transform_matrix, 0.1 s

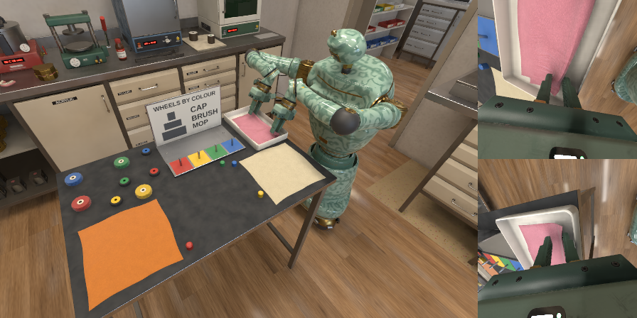R 493 -230 27, 42 0 -91, -91 -2 -42, 22. L 496 -49 27, 43 1 -90, -90 0 -43, 22. Base. Camera 1139 611 691, -41 -60 -68, -84 54 2
right matrix: 0.015 -0.907 0.420 0.493 -1.000 -0.015 0.003 -0.230 0.003 -0.420 -0.908 0.027; gripper: 0.022
left matrix: 0.005 -0.904 0.427 0.496 -1.000 0.001 0.014 -0.049 -0.013 -0.427 -0.904 0.027; gripper: 0.022
base: 0.000 0.000 0.000

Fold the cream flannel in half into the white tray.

right matrix: 0.016 -0.907 0.420 0.491 -1.000 -0.016 0.003 -0.230 0.003 -0.420 -0.907 0.030
left matrix: 0.005 -0.904 0.427 0.495 -1.000 0.001 0.014 -0.049 -0.013 -0.427 -0.904 0.030
